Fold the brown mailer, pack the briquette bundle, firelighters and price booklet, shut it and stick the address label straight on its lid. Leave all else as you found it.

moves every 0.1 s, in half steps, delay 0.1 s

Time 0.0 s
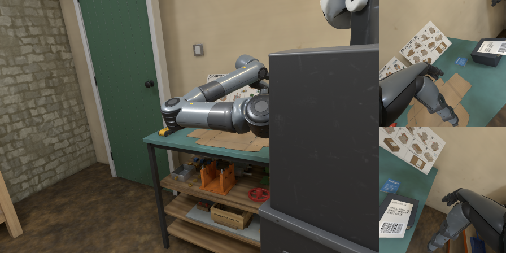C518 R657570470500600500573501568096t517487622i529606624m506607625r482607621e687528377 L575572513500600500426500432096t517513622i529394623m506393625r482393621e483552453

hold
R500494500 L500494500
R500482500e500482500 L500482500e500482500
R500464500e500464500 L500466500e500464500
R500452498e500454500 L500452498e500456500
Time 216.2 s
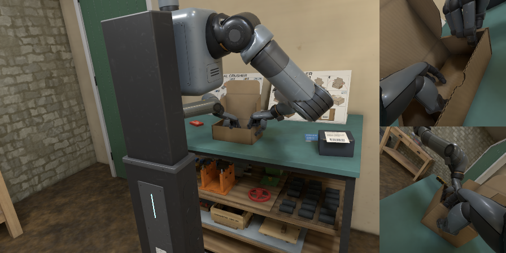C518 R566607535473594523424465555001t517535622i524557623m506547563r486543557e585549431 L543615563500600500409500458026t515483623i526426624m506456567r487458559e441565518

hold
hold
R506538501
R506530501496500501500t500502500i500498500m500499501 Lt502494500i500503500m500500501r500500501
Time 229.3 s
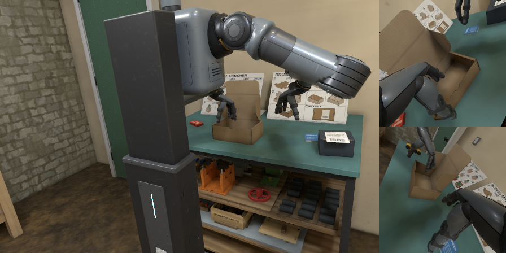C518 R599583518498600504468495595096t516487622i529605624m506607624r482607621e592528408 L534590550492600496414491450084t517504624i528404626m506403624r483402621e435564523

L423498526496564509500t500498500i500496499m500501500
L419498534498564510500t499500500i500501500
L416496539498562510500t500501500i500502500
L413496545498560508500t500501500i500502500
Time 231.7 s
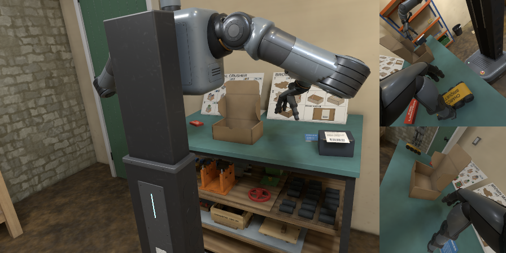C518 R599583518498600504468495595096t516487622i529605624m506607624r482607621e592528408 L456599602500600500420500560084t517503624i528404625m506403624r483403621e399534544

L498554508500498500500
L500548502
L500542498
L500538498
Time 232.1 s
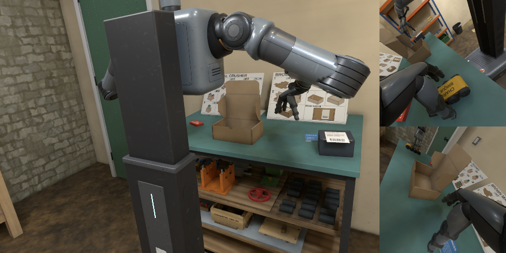C518 R599583518498600504468495595096t516487622i529605624m506607624r482607621e592528408 L456610603500600499420500560084t517503624i528404625m506403624r483403621e403538545

L500524500
hold
L500500500
hold
hold
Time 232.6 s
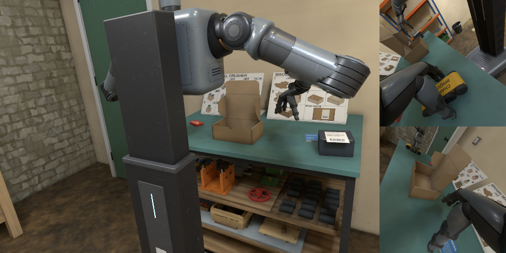C518 R599583518498600504468495595096t516487622i529605624m506607624r482607621e592528408 L456614603500600500420500560084t517503624i528404625m506403624r483403621e405539545

hold
L500498502
L500496502
hold
hold
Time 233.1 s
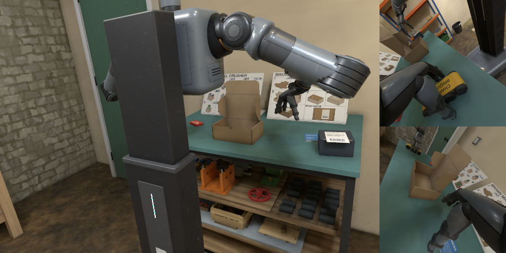C518 R599583518498600504468495595096t516487622i529605624m506607624r482607621e592528408 L456614603500600500420500560084t517503624i528404625m506403624r483403621e405539545

hold
Lt500495500i499506500m500506500r501506500
Lt500489500i499512500m500511500r501511500
Lt500489500i499512500m500512500r501512500
Lt500489500i499512500m500512500r501512500
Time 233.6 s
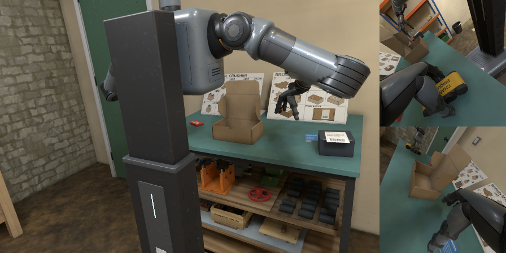C518 R599583518498600504468495595096t516487622i529605624m506607624r482607621e592528408 L456614603500600500420500560068t517496624i527412625m506411625r484411621e405539545

Lt500489500i499512500m500512500r501512500
Lt500490500i500498500m500511500r501511500
Lt500498500i500500499m500499500r500501500
Lt500490499i500503499m500498499r500501500
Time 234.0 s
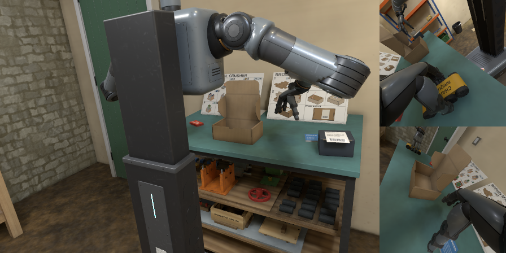C518 R599583518498600504468495595096t516487622i529605624m506607624r482607621e592528408 L456614603500600500420500560055t517491624i527418625m506421625r485421621e405539545

Lt500484499i499509500m500500499
Li499508500m500503499
Lt500483498i499510499m500506499
hold
hold
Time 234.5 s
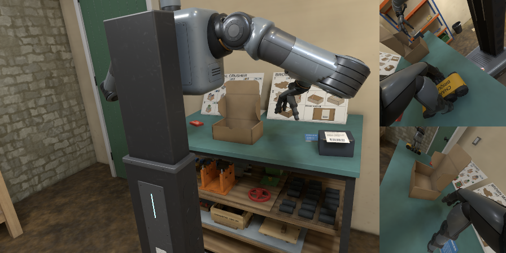C518 R599583518498600504468495595096t516487622i529605624m506607624r482607621e592528408 L456614603500600500420500560054t517489624i527420625m506419624r484420621e405539545

L500488500t501483498
L500470500
L498436500
L500406498
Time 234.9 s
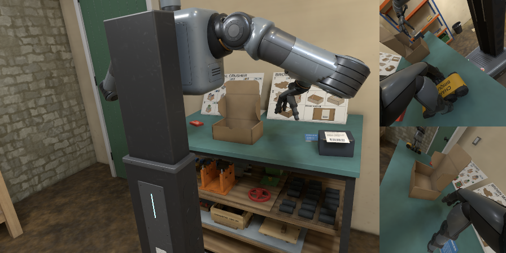C518 R599583518498600504468495595096t516487622i529605624m506607624r482607621e592528408 L456611603500600500420500560053t516489624i527420624m506420624r484420621e404538545

L508396491502498502500
L523412480502496502500
L550444458503490505500
L578474433504482509500
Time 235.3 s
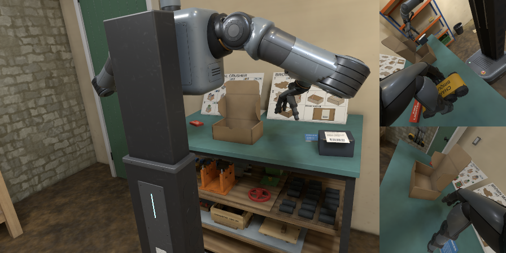C518 R599583518498600504468495595096t516487622i529605624m506607624r482607621e592528408 L458591601499600501419498558053t516489624i527420624m506420624r484420621e397532543

L598492417504478511500
L605500412506478511500
L605502412506478509500
L605502412506478509500
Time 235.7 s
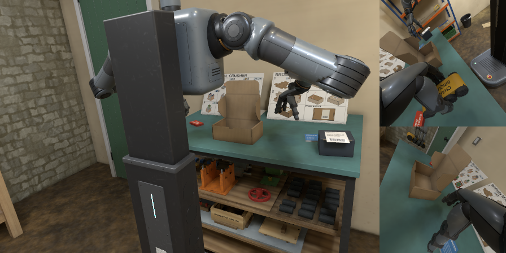C518 R599583518498600504468495595096t516487622i529605624m506607624r482607621e592528408 L477588585490599504412489546053t516489624i527420624m506420624r484420621e396535540

L605502412506476509500
L604502416505472507500
L599500427503462503500
L595500440502452498500
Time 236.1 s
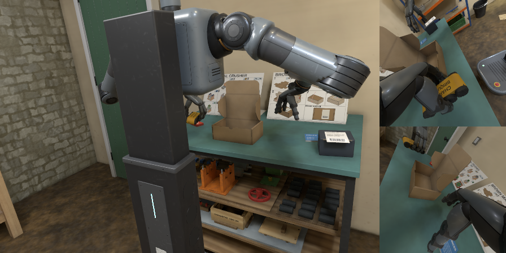C518 R599583518498600504468495595096t516487622i529605624m506607624r482607621e592528408 L499589566482598505406481529053t516489624i527420624m506419624r484420621e404543540

L591500450501442494500e563560462
L587502457502436490500e566562449
L584502461503434488500
L583502465503434488500
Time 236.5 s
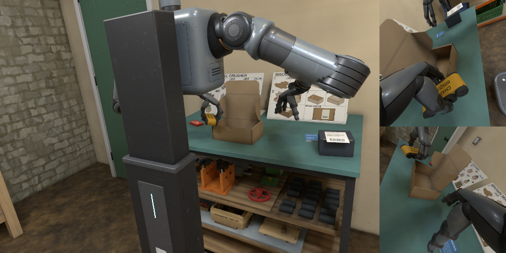C518 R599583518498600504468495595096t516487622i529605624m506607624r482607621e592528408 L519589554484599499402484488053t516489624i527420624m506419624r484420621e419555534

L578504478504434489500
L573506493506436489500
L566508506508436490500t502483498
L562512515508440490500e570510480
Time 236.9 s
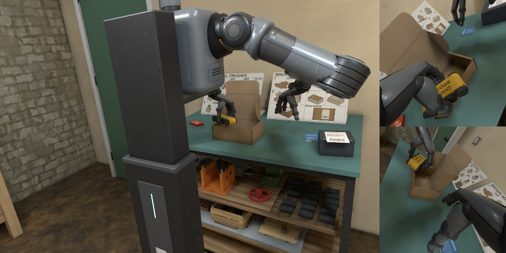C518 R599583518498600504468495595096t516487622i529605624m506607624r482607621e592528408 L537590549494600496418493444053t516489624i527420624m506419624r484420621e435564523

L555524530506456493500e556496516
L547536541505476497500e539488537
L526526530502490498500e521492527
Le504498511
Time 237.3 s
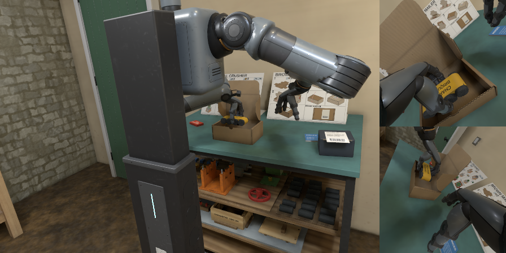C518 R599583518498600504468495595096t516487622i529605624m506607624r482607621e592528408 L550594555500600500440500420053t517489624i527420624m506419624r484420621e448564524

L496502501
L496500499
hold
hold
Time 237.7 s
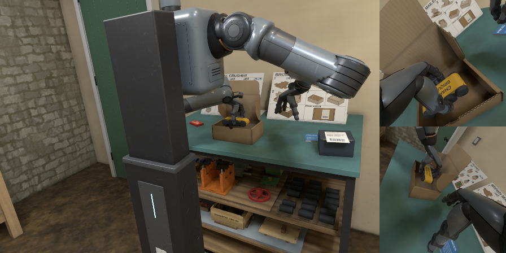C518 R599583518498600504468495595096t516487622i529605624m506607624r482607621e592528408 L551596556500600500441500419053t517489624i527420624m506419624r484420621e448563526

hold
L500500502
hold
hold
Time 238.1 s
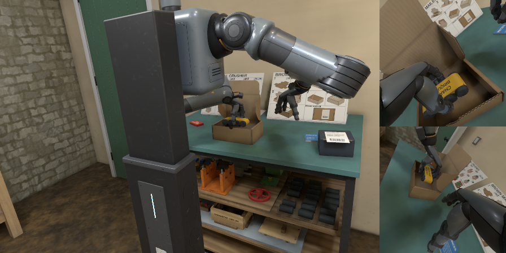C518 R599583518498600504468495595096t516487622i529605624m506607624r482607621e592528408 L551596557500600500441500419053t517489624i527420624m506419624r484420621e448563526

hold
L500522500
L500544498
L498552498
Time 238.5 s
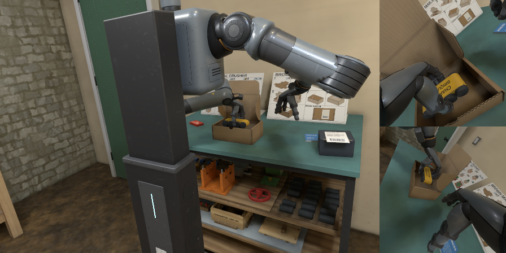C518 R599583518498600504468495595096t516487622i529605624m506607624r482607621e592528408 L551599557500600500441500419053t517489624i527420624m506419624r484420621e448563525

L500550500
L500550500
L500544500
L500526500
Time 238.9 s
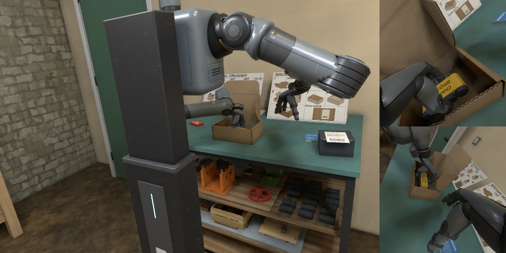C518 R599583518498600504468495595096t516487622i529605624m506607624r482607621e592528408 L551610556500600500441500419053t517489624i527420624m506419624r484420621e447564524

hold
hold
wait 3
L498498498
hold
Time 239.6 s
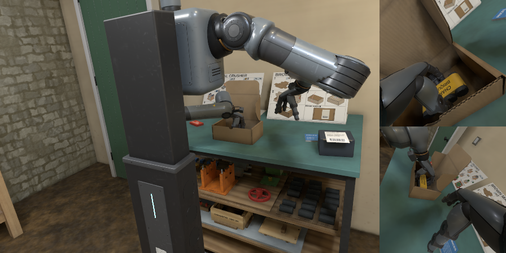C518 R599583518498600504468495595096t516487622i529605624m506607624r482607621e592528408 L551612556500600500441500419053t517489624i527420624m506419624r484420621e447564523

hold
L500498500
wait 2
L500502500
L502508500
L502510500
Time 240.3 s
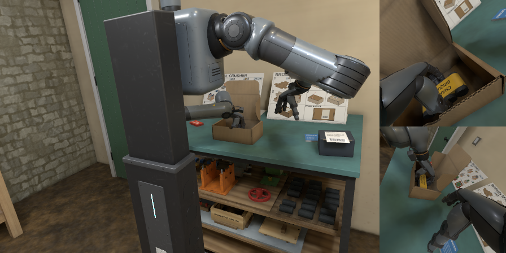C518 R599583518498600504468495595096t516487622i529605624m506607624r482607621e592528408 L551613556500600500441500419053t517489624i527420624m506419624r484420621e447564523

L500508502
L500498500
hold
L500500500
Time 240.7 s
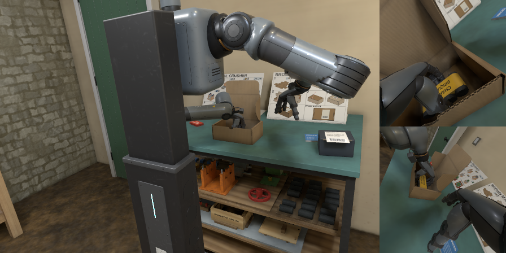C518 R599583518498600504468495595096t516487622i529605624m506607624r482607621e592528408 L551613556500600500441500419053t517490624i527420624m506420624r484420621e447564523

hold
hold
hold
Lt500489499i500506500m500502500r500502499
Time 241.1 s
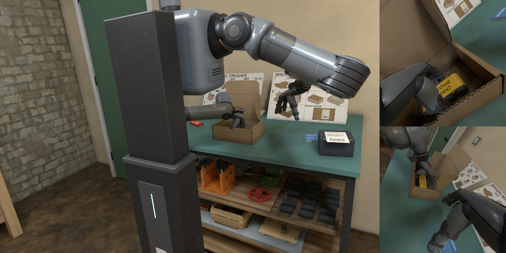C518 R599583518498600504468495595096t516487622i529605624m506607624r482607621e592528408 L551613556500600500441500419053t517489624i527420624m506420624r484420621e447564523

Lt500497500i500501500m500501500r500501500
Lt500501500i500499500m500499500r500499500
Lt500501500i500499500m500499500r500498500
Lt500502500i500498500m500498500r500497500
Lt500502500i500498500m500497500r500497500
Lt500505500i501494500m500494500r499493500
Lt500503500
Lr500496500
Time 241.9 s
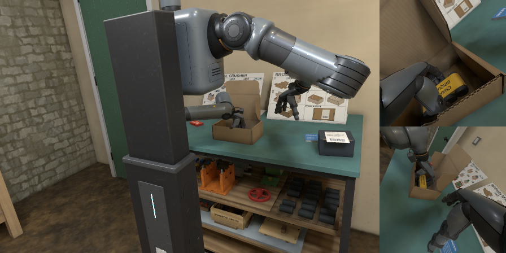C518 R599583518498600504468495595096t516487622i529605624m506607624r482607621e592528408 L551613556500600500441500419062t517494624i527416625m506415624r484415621e447564523

hold
Lm500499500
hold
L500492500
L500470500t500499500
L500442500
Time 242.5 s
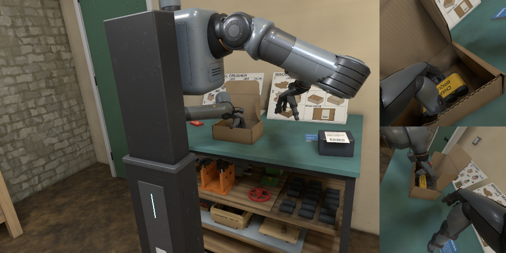C518 R599583518498600504468495595096t516487622i529605624m506607624r482607621e592528408 L551613556500600500441500419067t517495624i527412625m506412624r484411621e447564523

L498414500
L498408500
L500442500
hold
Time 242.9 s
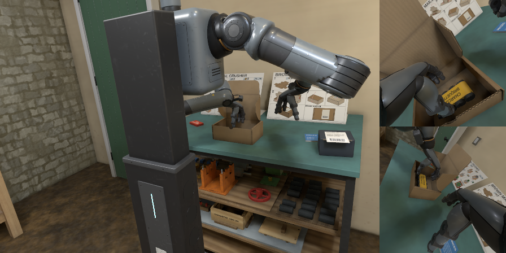C518 R599583518498600504468495595096t516487622i529605624m506607624r482607621e592528408 L551597556500600500441500419067t517495624i527412625m506412624r484411621e448564524

hold
hold
hold
L456484478495516505500t500501500i500499500m500499500e456500505
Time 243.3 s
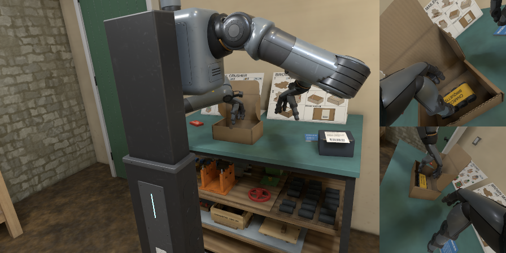C518 R599583518498600504468495595096t516487622i529605624m506607624r482607621e592528408 L551595556500600500441500419067t517495624i527412625m506412624r484411621e449564524

L410470460490530508500t500506500i501494500m500494500r500495500e413498506
L383474475489542512500
L377486502487548514500
L377494531489550514500
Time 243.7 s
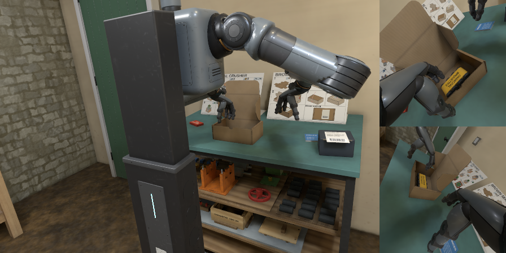C518 R599583518498600504468495595096t516487622i529605624m506607624r482607621e592528408 L532590551493600495424491436077t517500624i528407625m506407624r483407621e434563525

L382498553491546512500
L397498570494538509500r500499500
L416496586497526505500
L446494607500510500500
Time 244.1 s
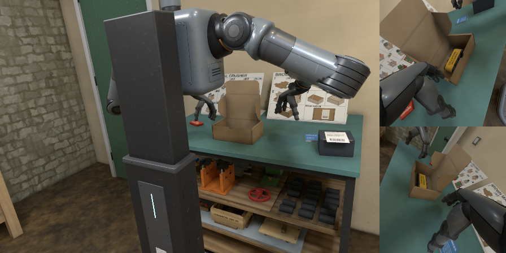C518 R599583518498600504468495595096t516487622i529605624m506607624r482607621e592528408 L508589563484598494409482463078t517501624i528406625m506406624r483406621e411553531

L471494625504498493500
L488492632504492489500
L491492635504490489500
L490492633506488489500
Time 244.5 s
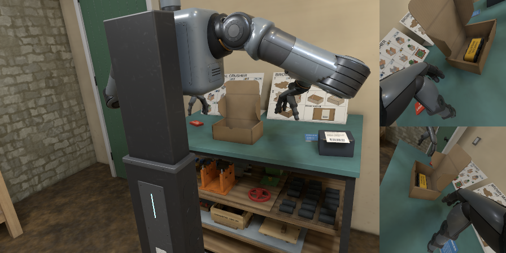C518 R599583518498600504468495595096t516487622i529605624m506607624r482607621e592528408 L502588590489599495409488461078t517501624i528406625m506406624r483406621e408547539

L490494633506488489500
L490494631506490489500
L491498627506490489500
L494516603506490491500
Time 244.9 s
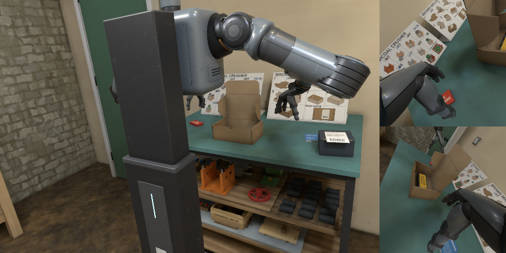C518 R599583518498600504468495595096t516487622i529605624m506607624r482607621e592528408 L500586619498600499411497454078t517501624i528406625m506406624r483406621e414544548

L497538571503494495500
L498564536503498497500
L498576510
L499554496
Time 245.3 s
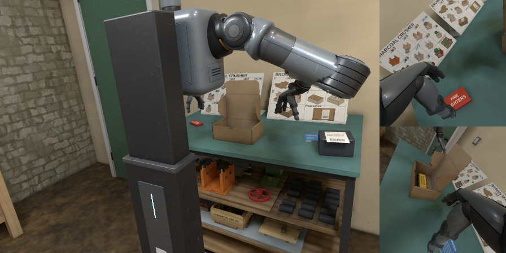C518 R599583518498600504468495595096t516487622i529605624m506607624r482607621e592528408 L500596633502600500413502451078t517501624i528406625m506406624r483406621e422543553

L501520496
hold
hold
hold
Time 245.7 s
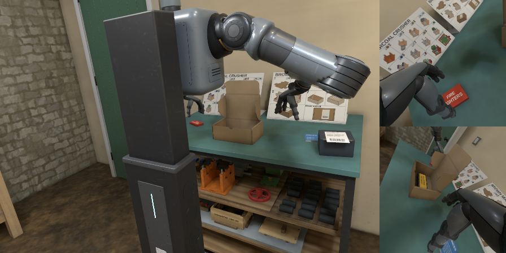C518 R599583518498600504468495595096t516487622i529605624m506607624r482607621e592528408 L500600633502600501413502450078t517501624i528406625m506406624r483406621e423545552

hold
L502534502
L501566504
L502572502
L502556500
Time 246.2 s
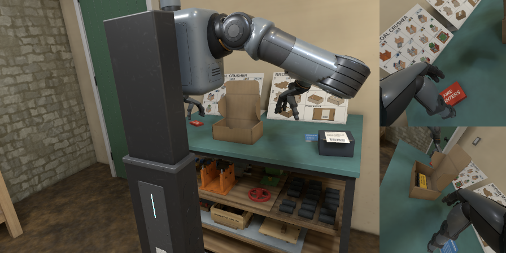C518 R599583518498600504468495595096t516487622i529605624m506607624r482607621e592528408 L500607633502600501413502450078t517501624i528406625m506406624r483406621e426546552

L500532500
hold
hold
hold
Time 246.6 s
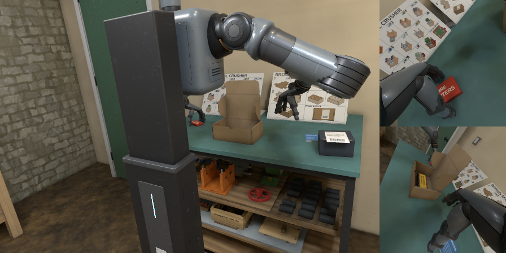C518 R599583518498600504468495595096t516487622i529605624m506607624r482607621e592528408 L500615633502600501413502450078t517501624i528406625m506406624r483406621e429547551

L500500500
L500504500
L500508500
L502510498
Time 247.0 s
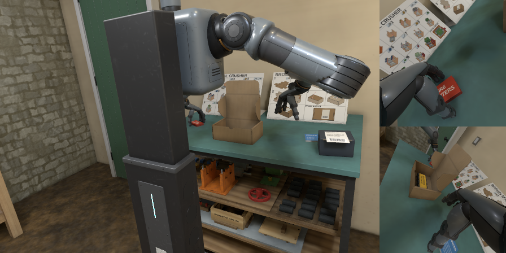C518 R599583518498600504468495595096t516487622i529605624m506607624r482607621e592528408 L500616633502600501413502450078t517501624i528406625m506406624r483406621e429547551

L500500500
hold
Lt500499500
hold
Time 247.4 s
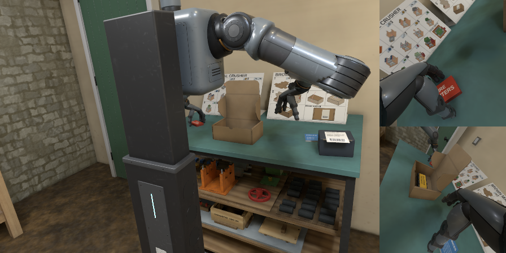C518 R599583518498600504468495595096t516487622i529605624m506607624r482607621e592528408 L500616633502600501413502450079t517501623i528406625m506406624r483406621e429547551

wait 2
L500498500t500498500i500502500m500501500
Lt500493500i499508500m500507500r501506500
L500498500t500487500i499513500m500512500r501511500
Lt500488500i499513500m500512500r501511500
Lt500488500i499512500m500512500r501511500
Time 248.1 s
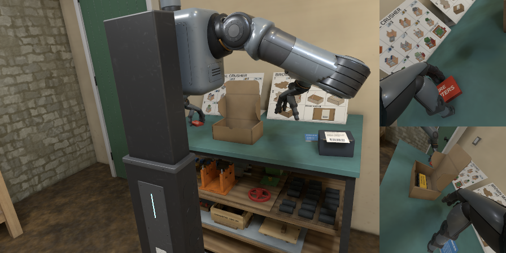C518 R599583518498600504468495595096t516487622i529605624m506607624r482607621e592528408 L500616633502600501413502450065t517494624i527414625m506412624r484411621e429547551

Lt500490500i499511500m500512500r501512500
Lt500501500i500501500m500504500r501508500
Lt501497500i500501500m500497500r500501500
Lt501492499i500502499m500497499r500501499
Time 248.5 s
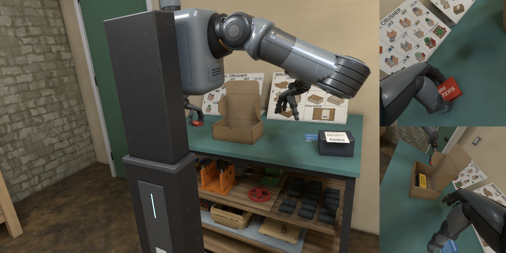C518 R599583518498600504468495595096t516487622i529605624m506607624r482607621e592528408 L500616633502600501413502450049t517488624i526424625m506424625r485424622e429547551

Lt500491499m500499499
Lt500490499i500505499m500503499r500501500
Lm500503500
Lr500501500
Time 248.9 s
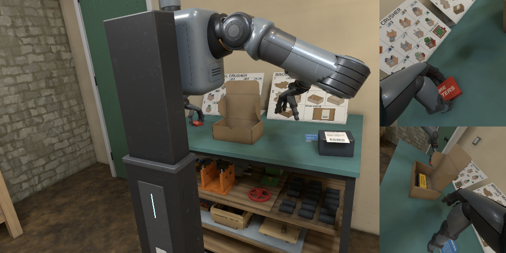C518 R599583518498600504468495595096t516487622i529605624m506607624r482607621e592528408 L500616633502600501413502450049t517487623i526422624m506421624r485423621e429547551

hold
L500498500
L500488500
L500470500
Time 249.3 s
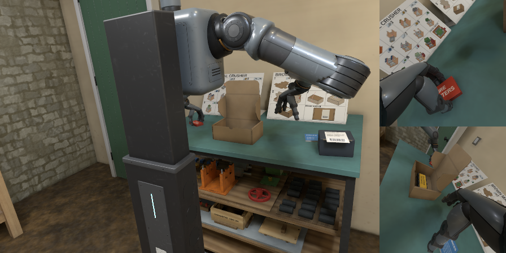C518 R599583518498600504468495595096t516487622i529605624m506607624r482607621e592528408 L500615633502600501413502450048t517487623i526422624m506422624r485422621e429547551

L500436500
L498406498
L499400487500500502500
L500412471499502504500
